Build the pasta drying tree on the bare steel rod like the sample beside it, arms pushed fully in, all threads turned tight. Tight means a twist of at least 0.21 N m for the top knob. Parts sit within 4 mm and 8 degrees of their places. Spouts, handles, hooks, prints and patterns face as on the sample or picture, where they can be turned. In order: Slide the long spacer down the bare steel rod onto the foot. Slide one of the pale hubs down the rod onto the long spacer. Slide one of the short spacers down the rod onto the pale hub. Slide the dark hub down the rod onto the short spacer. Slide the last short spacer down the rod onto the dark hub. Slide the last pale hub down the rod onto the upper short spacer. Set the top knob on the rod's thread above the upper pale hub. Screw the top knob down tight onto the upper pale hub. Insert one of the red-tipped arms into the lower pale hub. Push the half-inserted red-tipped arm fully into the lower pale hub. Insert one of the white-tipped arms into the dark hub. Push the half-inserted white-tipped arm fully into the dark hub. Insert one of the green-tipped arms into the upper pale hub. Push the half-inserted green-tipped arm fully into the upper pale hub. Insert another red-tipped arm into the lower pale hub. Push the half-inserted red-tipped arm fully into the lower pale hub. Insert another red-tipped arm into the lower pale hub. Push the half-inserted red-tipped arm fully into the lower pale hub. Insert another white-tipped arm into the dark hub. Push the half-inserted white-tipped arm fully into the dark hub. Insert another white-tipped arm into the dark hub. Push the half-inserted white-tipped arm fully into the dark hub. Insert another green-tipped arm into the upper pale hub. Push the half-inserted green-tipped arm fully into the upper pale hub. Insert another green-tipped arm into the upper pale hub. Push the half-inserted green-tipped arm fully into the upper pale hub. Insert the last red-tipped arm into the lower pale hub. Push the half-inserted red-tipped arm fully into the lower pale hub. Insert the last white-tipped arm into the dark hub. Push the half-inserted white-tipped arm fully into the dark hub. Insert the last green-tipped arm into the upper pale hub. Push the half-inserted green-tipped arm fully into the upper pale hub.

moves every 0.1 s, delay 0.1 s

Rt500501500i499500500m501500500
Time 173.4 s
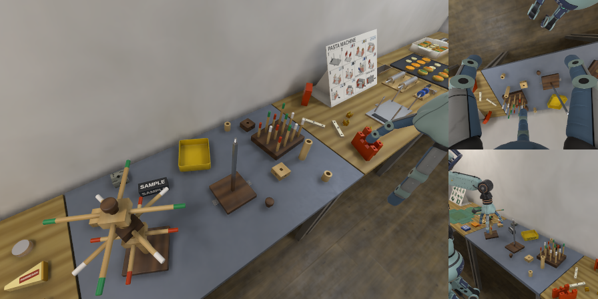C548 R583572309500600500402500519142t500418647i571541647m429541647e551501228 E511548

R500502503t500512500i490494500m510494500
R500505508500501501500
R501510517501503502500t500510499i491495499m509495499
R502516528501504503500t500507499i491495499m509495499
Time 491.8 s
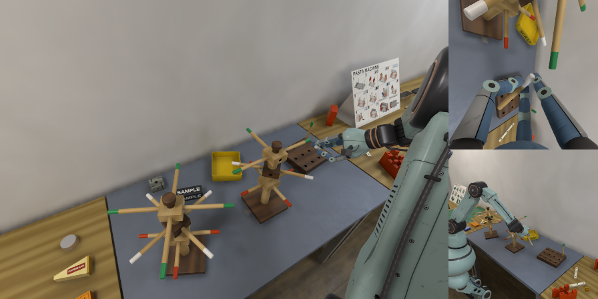C542 R582617383441568543498445583017t500491646i515517656m485512656e571523305 E471542

R475492470499486486500
R474492470500487486500
R474492470500487486500
R474493470500487486500
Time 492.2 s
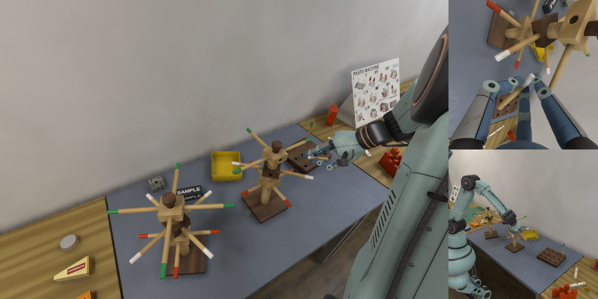C542 R572614370449580532470448580017t500491646i515517656m485512656e559513294 E471542

R474494471500486486500
R474495472499486486500
R473497472499486486500
R472498472500486487500
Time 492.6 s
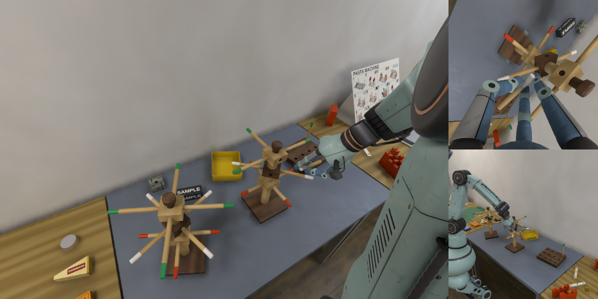C542 R561612357462589524445457572017t500491646i515517656m485512656e546507280 E471542

R473501473500486488500
R474503473500486488500
R474506474500486488500
R474508475500486488500
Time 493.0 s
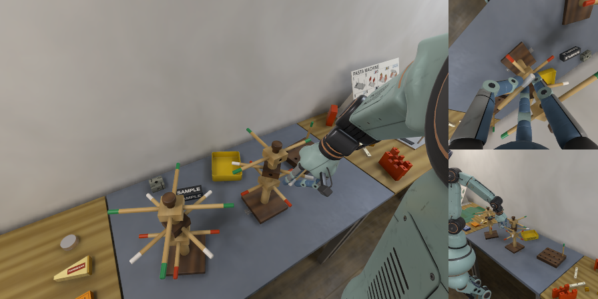C542 R549612345476595518424470557017t500491646i515517656m485512656e539504266 E471542

R474511477500485488500
R475513479500485489500
R477515482500485489500
R478516485500485490500
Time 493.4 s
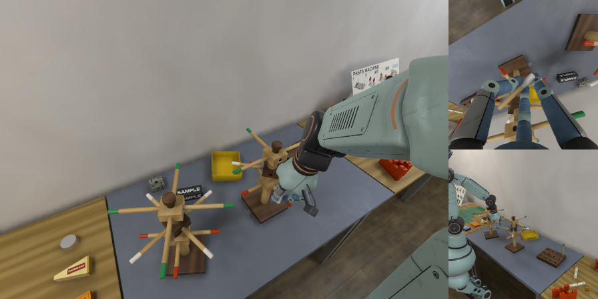C542 R538617335490598514409485539017t500491646i515517656m485512656e538504256 E471542

R481515492500486491500
R486513500500488493500
R493510508500492495500
R499506515500496497500
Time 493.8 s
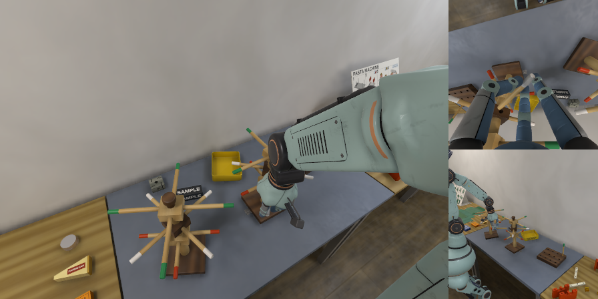C542 R531623331501599514402499519017t500491646i515517656m485512656e540503258 E471542

R501503514500498499500
R502500510
hold
R501500501
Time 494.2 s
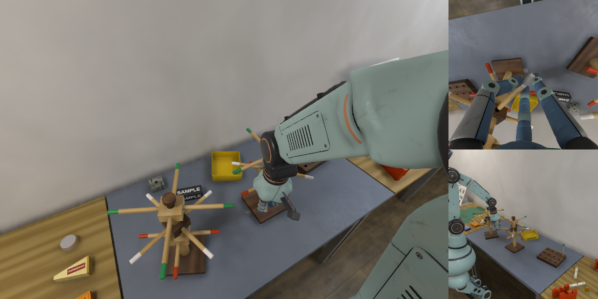C542 R531625336503599514401501515017t500491646i515517656m485512656e539504264 E471542

hold
hold
R500499501
R500499503
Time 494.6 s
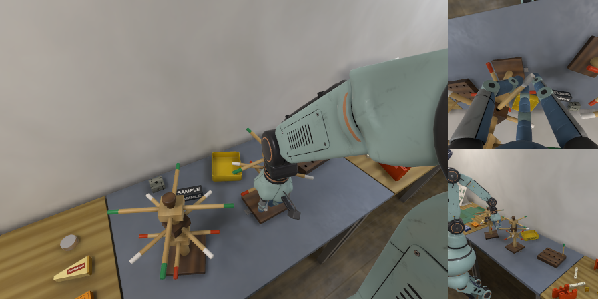C542 R531625337503599514401501515017t500491646i515517656m485512656e539504264 E471542

R501499504499500500500
R501500504
R501501504
R500502505
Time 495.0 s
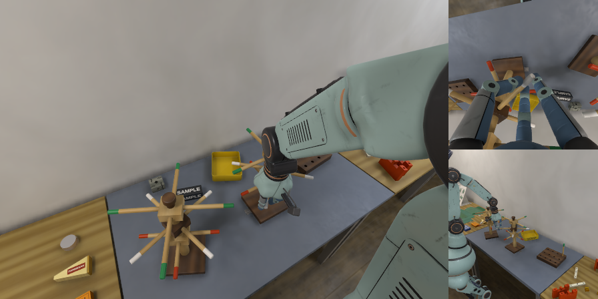C542 R531625338503599513401501515017t500491646i515517656m485512656e539504266 E471542

R500501506
R500499506
R499499505
R498500504
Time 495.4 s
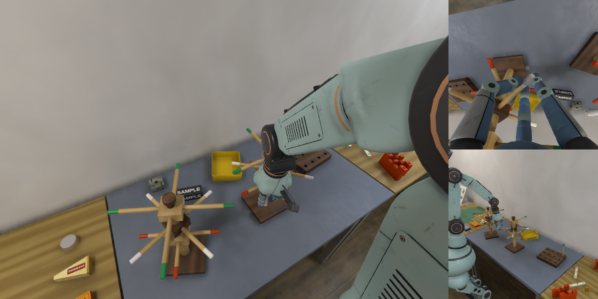C542 R531625341503599513401501515017t500491646i515517656m485512656e538504268 E471542

hold
R499500501t500499501
Rt500498502
Rt500499502
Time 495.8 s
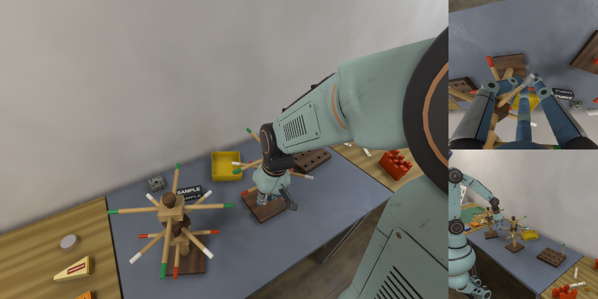C542 R531625342503599513401501515018t500489647i514516656m485511656e538505269 E471542

Rt500495499i500497500
Rt500495499
Rt500495499i499498500
Rt500495499i499499500
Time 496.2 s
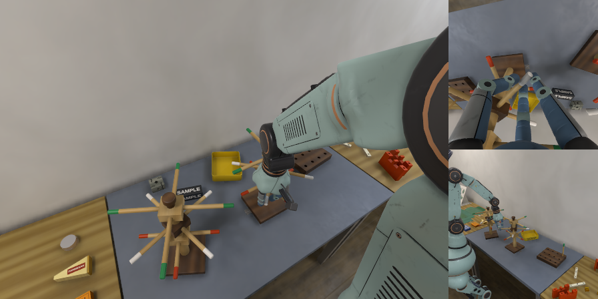C542 R531625342503599513401501515019t500483647i515513656m485509656e538505269 E471542

Rt500495499
Rt500494499
Rt500492500
Rt500491500
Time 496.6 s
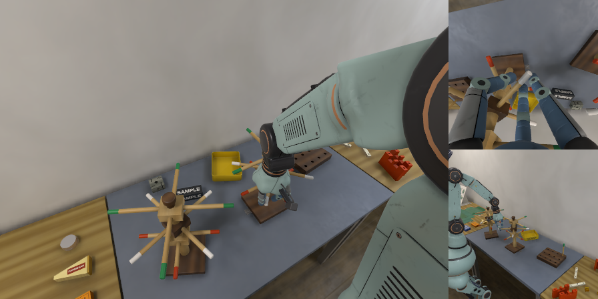C542 R531625342503599513401501515022t500477646i513512656m485509656e538505269 E471542

Rt500493500
Rt500496500
hold
hold
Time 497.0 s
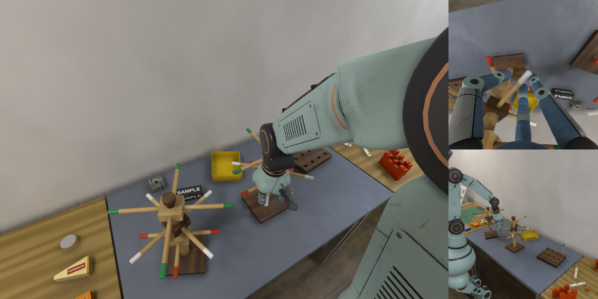C542 R531625342503599513401501515027t500468646i513512656m485509656e538505269 E471542

R499500500t500501500
R497500498
R494500491
R493500484
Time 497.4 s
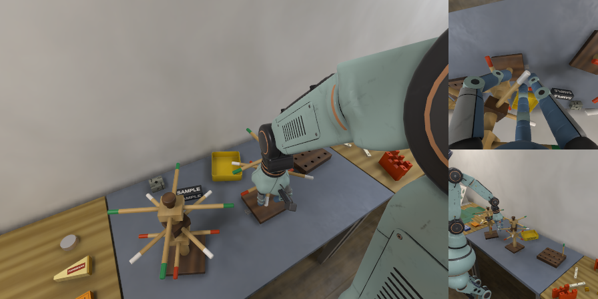C542 R530625341503599513401501515027t500469646i513512656m485508656e538505269 E471542

R493501480
R493500481
R496500488
R499500495
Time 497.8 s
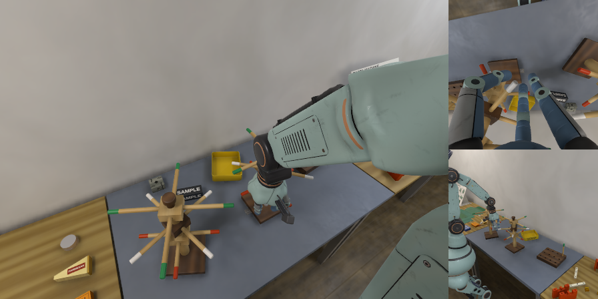C542 R527625333503599514401501515027t500469646i513512656m485508656e540504263 E471542

hold
hold
R498501501500501500500
R496501502500503501500
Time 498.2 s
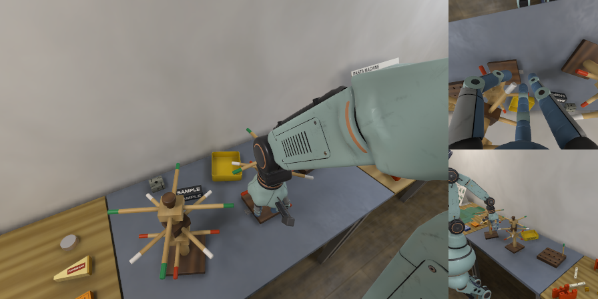C542 R527625333503599513401501515027t500469646i513512656m485508656e540504262 E471542

R493501504500506501500
R490502505500508501500
R490502505500508501500
R492501505500507501500
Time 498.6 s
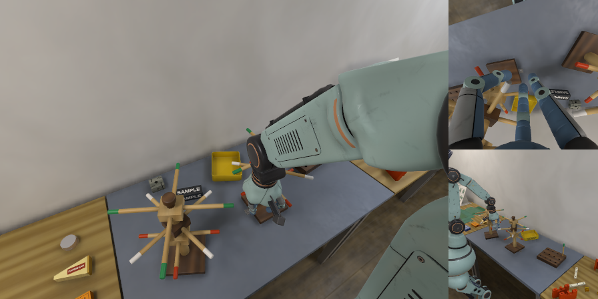C542 R523626334503599513403500524027t500469646i513512656m485508656e539504264 E471542

R497501506500504501500
R501500508
R502497509
R501495509t500499500
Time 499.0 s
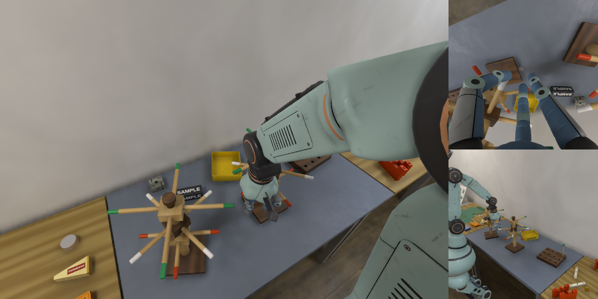C542 R522626337503599513404499529027t500469646i513512656m485508656e538504267 E471542

R501497508
R502499507
Rt500499500
hold
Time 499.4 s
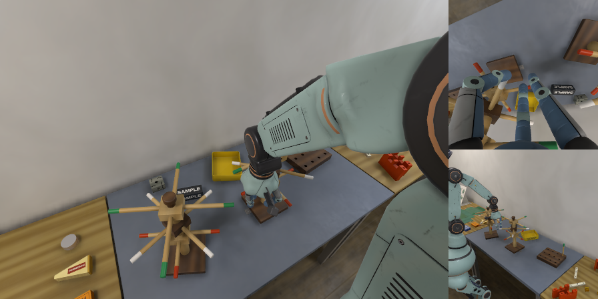C542 R523625339503599512405499530027t500469646i513512656m485508656e538505269 E471542

hold
R500499509
R499499512
hold
hold
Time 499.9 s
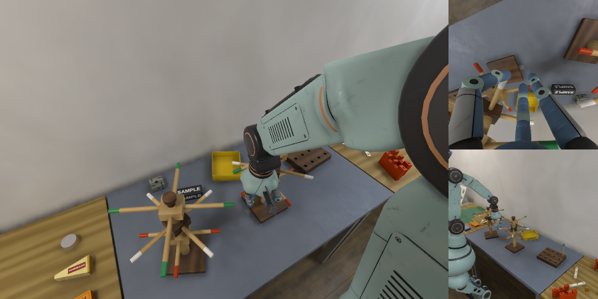C541 R522624340503599512405499531028t500468646i513512656m485508656e538505271 E471542

hold
R501500504
R500500498
R498496491
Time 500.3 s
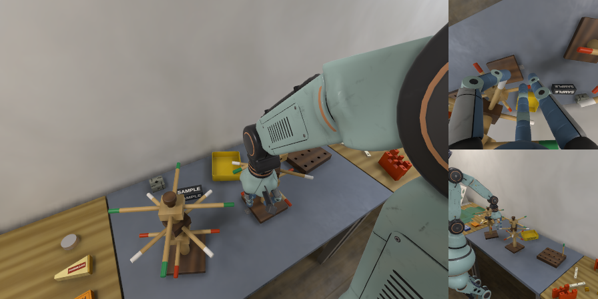C542 R522624340503599512405499531028t500467646i513512656m485508656e538505270 E471542

R496490486501499500500
R495480487503502501500
R496472493505506503500
R496469502507510506500
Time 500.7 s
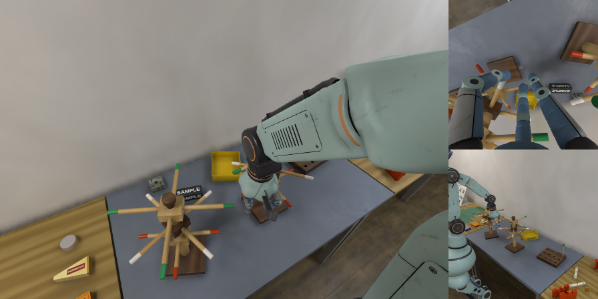C542 R521620335503599515405498531028t500468646i513512656m485508656e541504261 E471542

R497471509509512507500
R497473514509514507500
R497477516509514507500
R497479519510514507500
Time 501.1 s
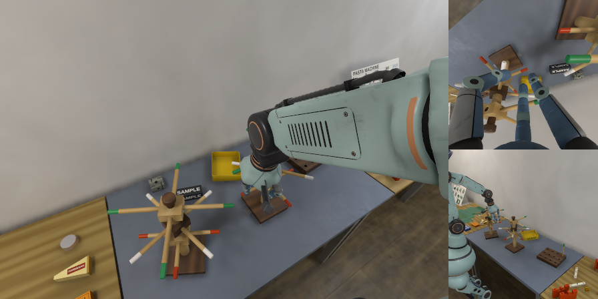C542 R519607338497596527413484546028t500468646i513512656m485508656e545503249 E471542

R498481521510515508500
R499483523510515508500
R499485525510514508500
R499487527510514508500
